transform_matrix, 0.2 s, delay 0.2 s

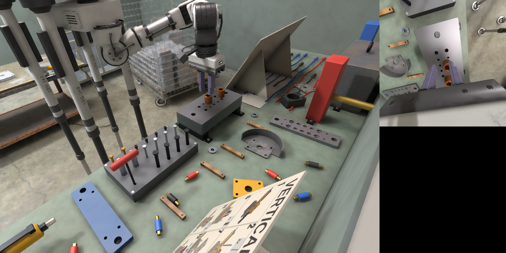R 686 -38 992, 1 1 -100, -97 25 0, 29. Base. Camera 964 -620 1343, -41 67 -62, 87 48 -5
matrix: -0.248 -0.969 0.007 0.686 -0.969 0.248 0.010 -0.038 -0.011 -0.004 -1.000 0.992; gripper: 0.029
base: 0.000 0.000 0.000

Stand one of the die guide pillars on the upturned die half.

matrix: -0.248 -0.969 0.005 0.660 -0.969 0.248 0.005 -0.142 -0.007 -0.004 -1.000 0.994
